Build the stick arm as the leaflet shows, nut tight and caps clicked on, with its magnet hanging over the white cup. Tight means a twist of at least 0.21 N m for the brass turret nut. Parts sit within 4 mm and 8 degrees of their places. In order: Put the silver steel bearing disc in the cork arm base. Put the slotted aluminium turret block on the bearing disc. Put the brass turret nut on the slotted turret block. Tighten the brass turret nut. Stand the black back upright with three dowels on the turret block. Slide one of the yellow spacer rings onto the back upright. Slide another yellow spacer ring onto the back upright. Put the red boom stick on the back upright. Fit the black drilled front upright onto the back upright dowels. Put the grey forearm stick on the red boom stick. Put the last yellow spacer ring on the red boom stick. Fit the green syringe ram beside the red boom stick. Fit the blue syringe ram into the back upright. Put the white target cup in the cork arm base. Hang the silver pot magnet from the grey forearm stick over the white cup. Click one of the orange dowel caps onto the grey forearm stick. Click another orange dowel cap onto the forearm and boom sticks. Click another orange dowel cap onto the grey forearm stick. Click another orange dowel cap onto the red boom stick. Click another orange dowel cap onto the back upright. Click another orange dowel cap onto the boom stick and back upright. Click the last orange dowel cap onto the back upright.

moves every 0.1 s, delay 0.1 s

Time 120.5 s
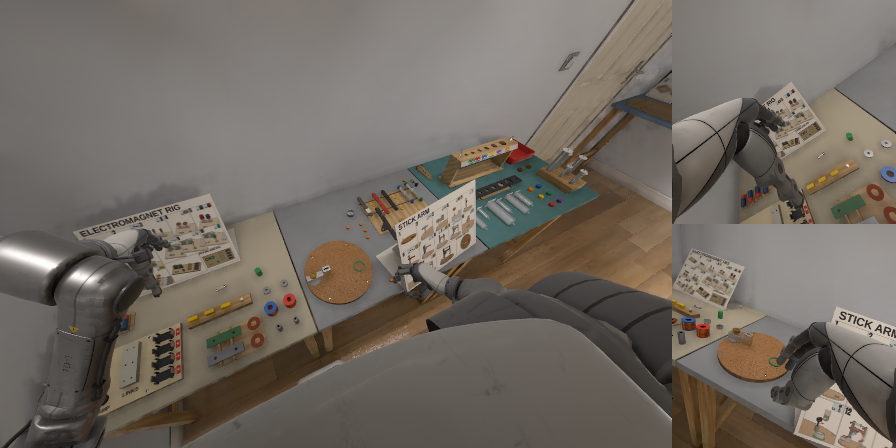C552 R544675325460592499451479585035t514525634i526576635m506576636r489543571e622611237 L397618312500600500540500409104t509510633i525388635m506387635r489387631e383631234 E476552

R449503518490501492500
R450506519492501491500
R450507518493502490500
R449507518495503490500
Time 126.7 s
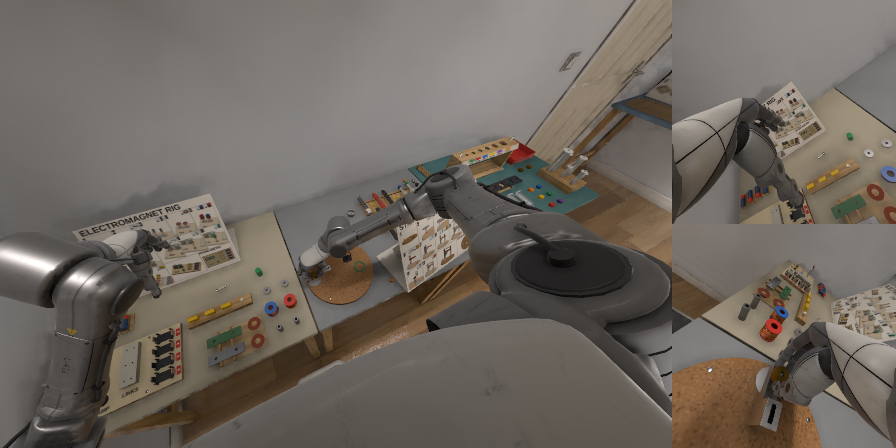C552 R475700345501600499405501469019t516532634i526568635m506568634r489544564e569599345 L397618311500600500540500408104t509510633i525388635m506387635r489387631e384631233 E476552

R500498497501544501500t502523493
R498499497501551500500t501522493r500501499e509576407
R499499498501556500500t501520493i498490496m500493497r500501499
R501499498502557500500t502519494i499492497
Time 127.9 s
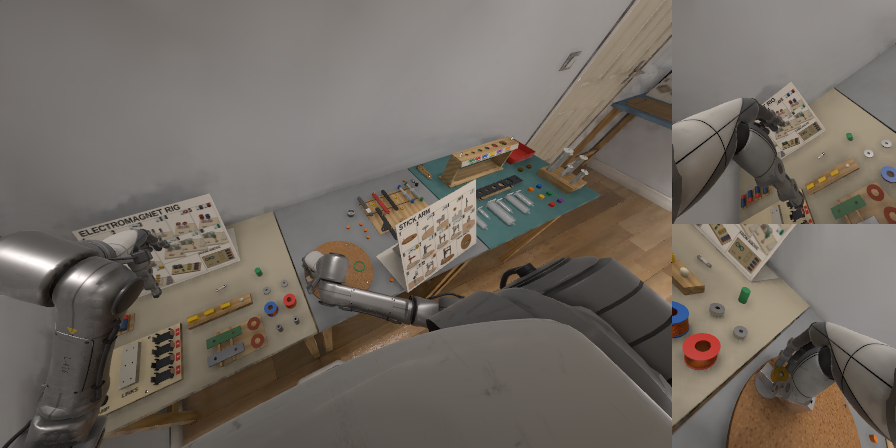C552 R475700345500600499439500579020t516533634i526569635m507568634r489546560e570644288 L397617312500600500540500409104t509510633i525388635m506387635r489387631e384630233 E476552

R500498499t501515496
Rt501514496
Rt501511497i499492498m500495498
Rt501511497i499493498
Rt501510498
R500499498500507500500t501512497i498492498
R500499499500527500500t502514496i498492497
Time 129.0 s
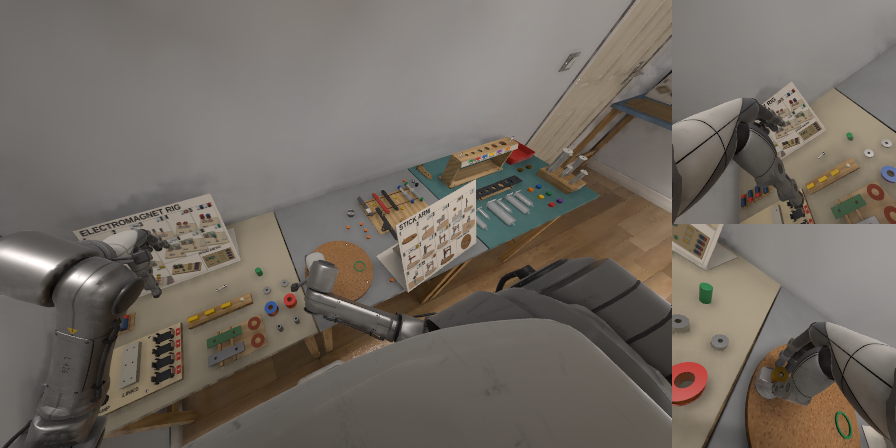C552 R475700346499600500470500595023t515530635i526569636m507569636r489546560e561648278 L397618312500600500540500409104t509510633i525388635m506387635r489387631e384630234 E476552

R501500500500454500500t500499500
R502499500500446500500i500502500m500500499e548464572
R501499499500444501500t499496500i500504500m500503500
R501499499499445501500m500504500
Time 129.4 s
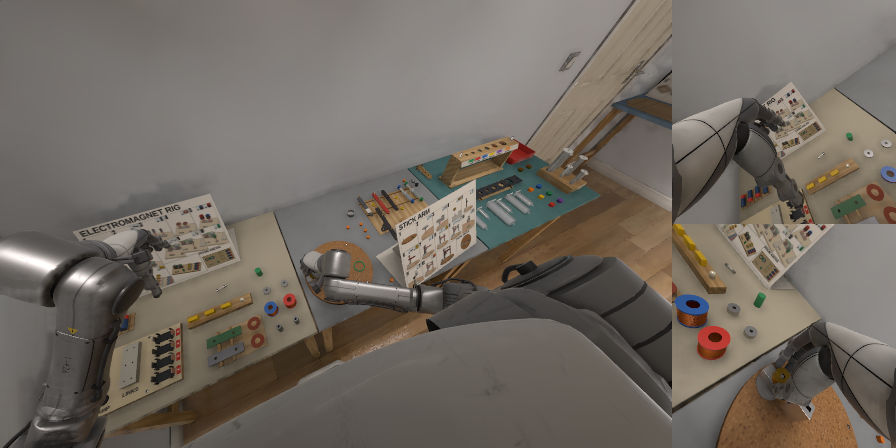C552 R474700345500600501419500558025t515529635i526571636m507570635r489546560e574640296 L397618312500600500540500409104t509510633i525388635m506387635r489387631e384631233 E476552

R501498499499447501500t499496499i500503500m500503500
R502498501498454501500t500499500r500498504
R503498501498460500500t500501500r500497507
R503498502499463500500r500498508
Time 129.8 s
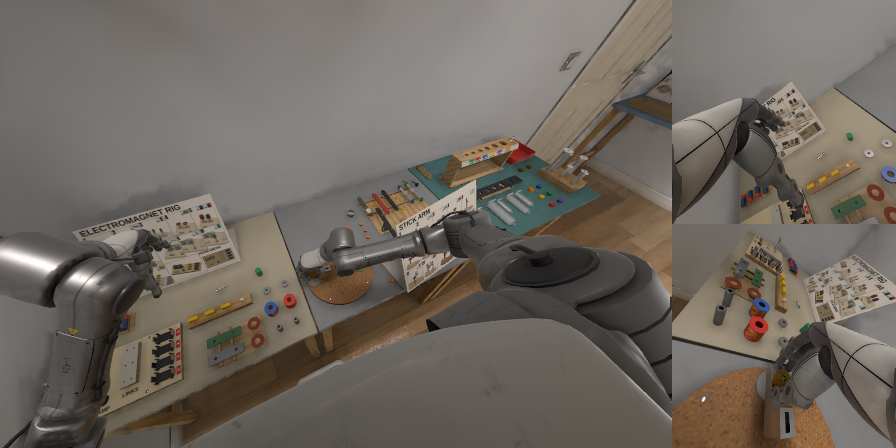C552 R474701344499600501401500489033t514525634i526574636m507574635r489545562e578615331 L397618312500600500540500409104t509510633i525388635m506387635r489387631e384631233 E476552

R503498503499465499500i499500500r500499506e456449544
R502497503499466499500r500500504e463477522
R500496498499464499500e472503504
R499496498499456499500r500500502
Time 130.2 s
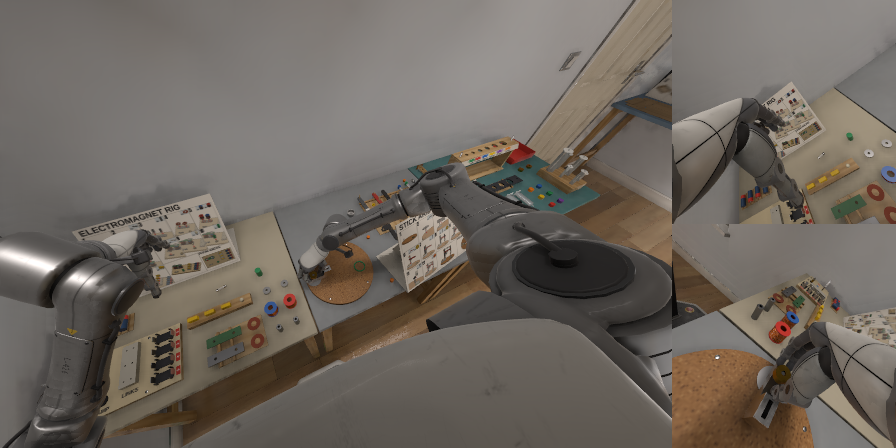C552 R475701345499600501419500441031t515527634i525575636m507574635r489543570e563595349 L397617311500600500540500409104t509510633i525388635m506387635r489387631e384630233 E476552

R500498498499448499500t500503500i500496500m500499501
R498497498499445499500t501506500i500493500m500496501
R498498499499450499500e445501499
R499498499499467499500t500502500i500498500
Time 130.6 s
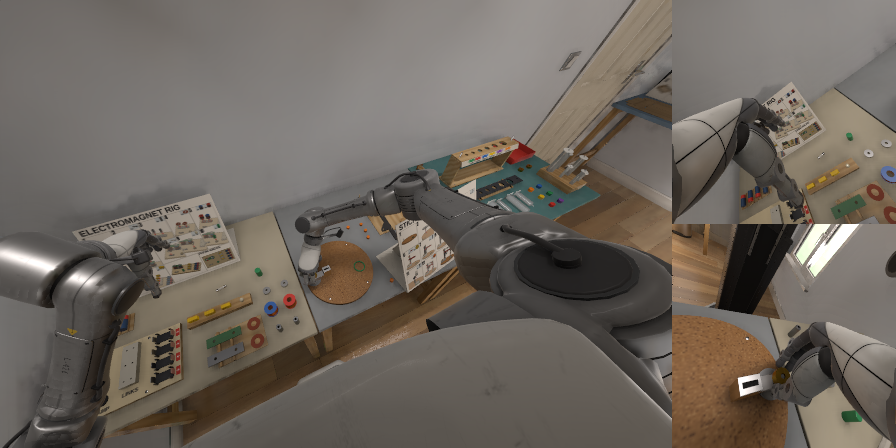C552 R475700345498600500480500402025t515530635i525570636m507572636r489543571e547599349 L397617311500600500540500409104t509510633i525388635m506387635r489387631e384630233 E476552

R500498499500491499500t501509497i500496498m500497498r500500499
R501499498500521499500t502518494i499491496m500493496r500500497
R502499498500544499500t502521493i499490496m500492496e538501500
R502499499500554500500t502522493i498490497m500492497r500500497
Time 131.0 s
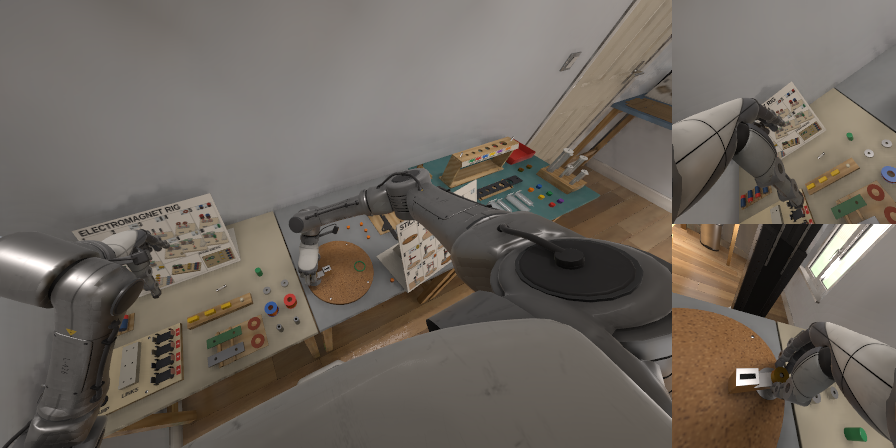C552 R475700345499600500477500403020t515531634i526568635m507569634r489543569e542599349 L397617311500600500540500409104t509510633i525388635m506387635r489387631e385630233 E476552

R502499499500555500500t503527490i497488496m500490496r500500497e547496499
R502498499500550501500t503528490i497487496m499489496r500500497
R501499498499544501500t502527490r500500497e539507489
R501499497499540502500t502526490r500501497e542527474
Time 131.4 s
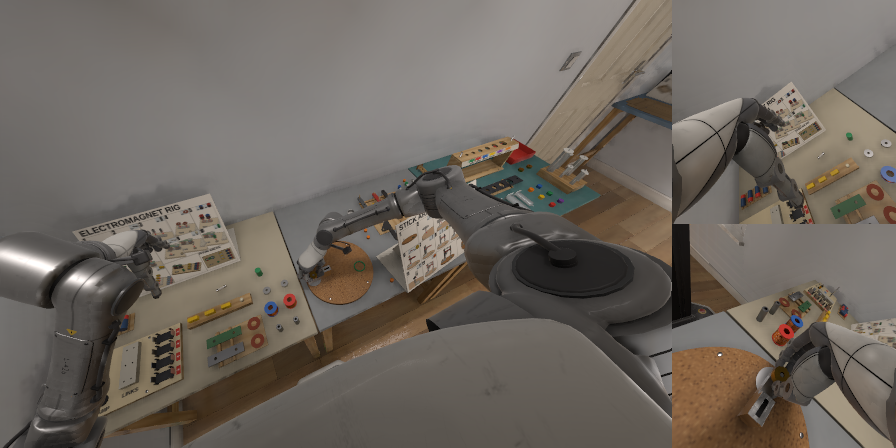C552 R475700346501600500416501445019t516533634i526569635m506569634r489543566e561597349 L397617311500600500540500409104t509510633i525388635m506387635r489387631e384631233 E476552

R500498497500540502500t502524491m500491496r500501497
R499498497501541501500t501522492i498488496m501492497r500501497
R499498497501546501500t501520493i498489496m501493497
R499498497501552501500t501519494i498490497m501494498r500501498
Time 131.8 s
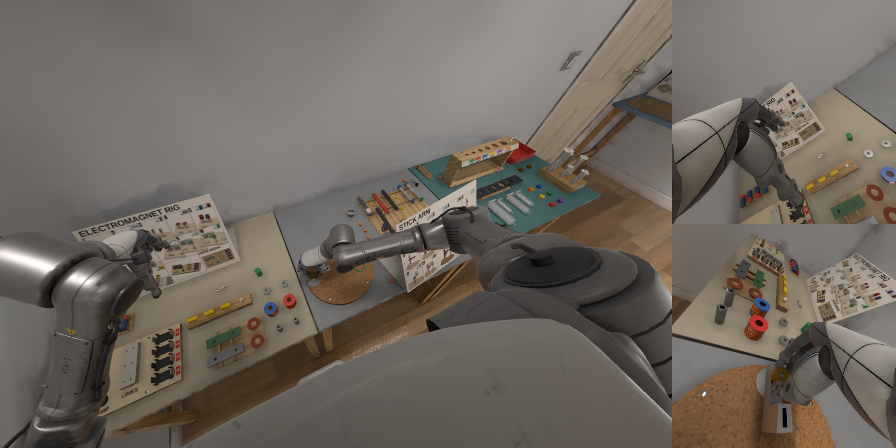C552 R474700345501600499400501502019t516533634i526568635m506568634r489544562e577613332 L397617311500600500540500408104t509510633i525388635m506387635r489387631e384630232 E476552

R499498498501556501500t501518494i498491497
R500498498502557500500t501518494m500495498r500502499
R500498498502558499500t501518494i499491497
R500499499501557499500t500517495e443531432
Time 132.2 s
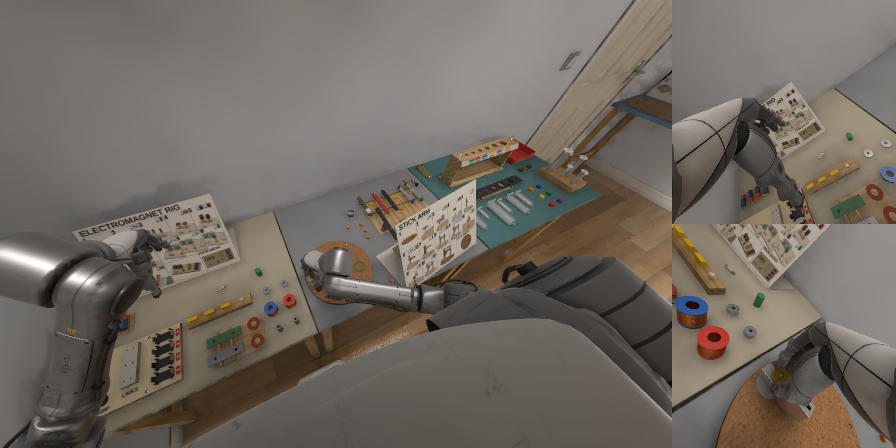C552 R475700345499600498433501574020t516533634i526569635m506569635r489546560e574640295 L397617311500600500540500409104t509510633i525388635m506387635r489387631e384630233 E476552

R500499499501542499500t501519494i498489497m500493497e456515461
R500498499502521499500t501520493i497488496m500492497
Rt501520493
Rt501520493
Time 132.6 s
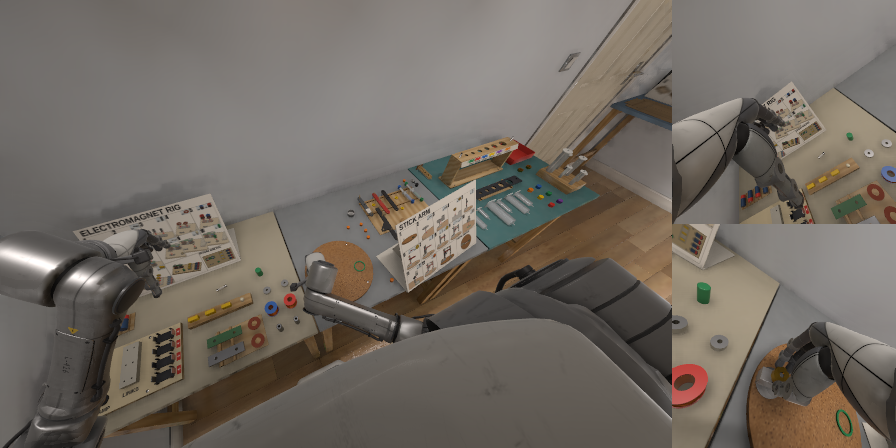C552 R475701345499600499476500597019t516533634i526568635m506569634r489547560e558648276 L397618312500600500540500408104t509510633i525388635m506387635r489387631e384631233 E476552

Rt501520493
Rt501520493
Rt500520493
R501498500t500520493
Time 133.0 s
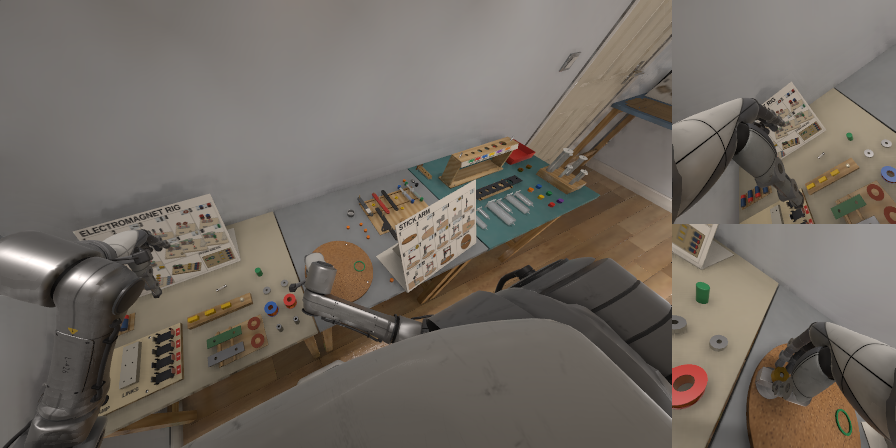C552 R475700345499600500476500597019t516533634i526568635m506569634r489547560e558648276 L397618312500600500540500409104t509510633i525388635m506387635r489387631e384631233 E476552

Rt500520493
Rt500520493m500493497
R501498500t500520493
Rt500520493
R501498500500499500500t500514495i499492497m500495498
R501498500500498500500t500504499i500498499m500499499
R501498500500492500500t500499500i500501500m500501500
R501498500500473500500e530490530
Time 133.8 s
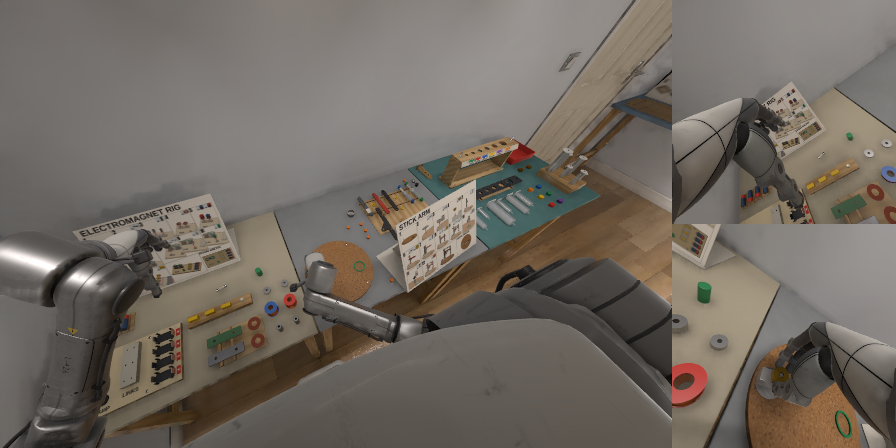C552 R475700346499600500473500596021t516532634i526569635m506569634r489547560e558648276 L397618312500600500540500409104t509510633i525388635m506387635r489387631e384631233 E476552

R501498500500455500500i499501500m500501500
R501499500500446501500t500500499i500502500m500501500
R501499500499444501500t500499500i500504500m500503500e540454583
R501499499499444501500i500503500
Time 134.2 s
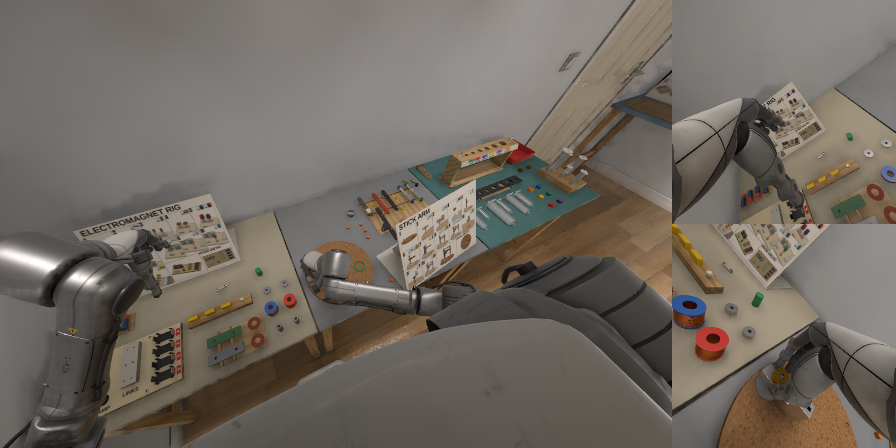C552 R474700346500600501420500560025t515529634i526571635m506571635r489547560e573641295 L397618312500600500540500408104t509510633i525388635m506387635r489387631e384631233 E476552

R502499499499447501500t500499500m500501500
R503499500498454501500
R503498501498459500500
R503499501498462499500
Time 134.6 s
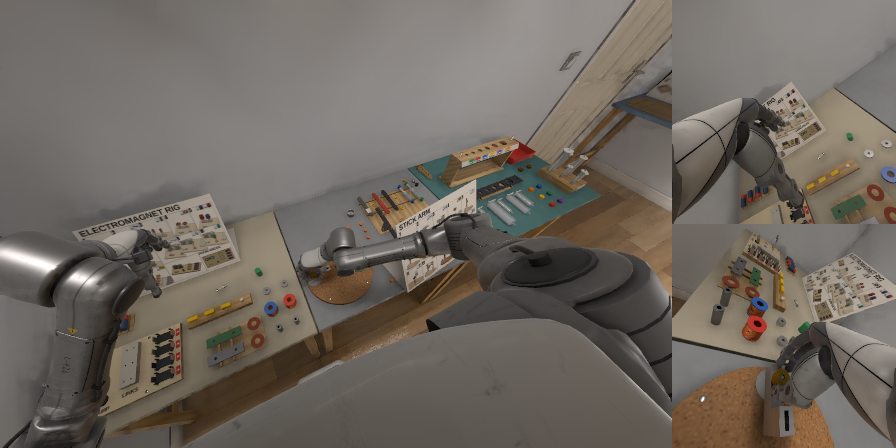C552 R474700345499600501400499491029t515528634i526573635m506572635r489547560e578616330 L397617312500600500540500409104t509510633i525388635m506387635r489387631e384630233 E476552

R504499503499464499500i500501500r500499501e455450545
R503498502499466499500m500501500r500498504e463476522
R500497497498463499500r500498505
R500497497499455499500m501501500r500499505
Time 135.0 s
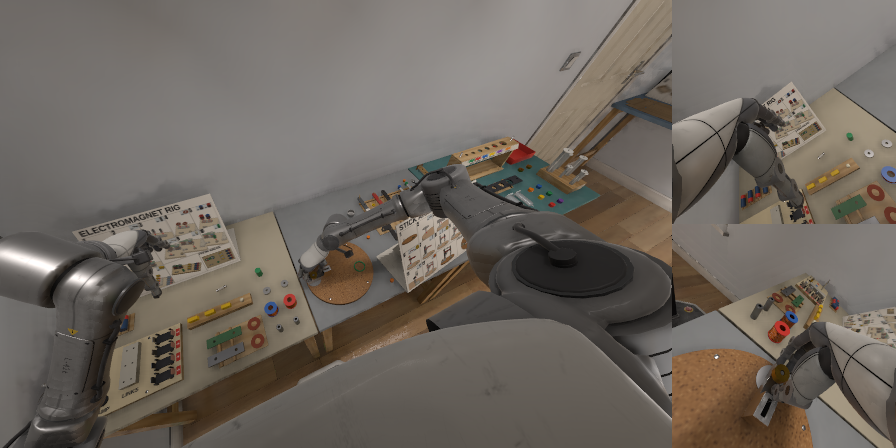C552 R476701346499600501419500442029t515528634i526574635m506573635r489545563e564596348 L397618311500600500540500409104t509510633i525388635m506387635r489387631e384631233 E476552

R500497498499448499500t500500501i500499501m501499501r500499508
R499498498499445499500t500503501i500496501m501496501e444506499
R499499499499450499500i500495500m500501500
R500499498500468498500t501505500i500494499
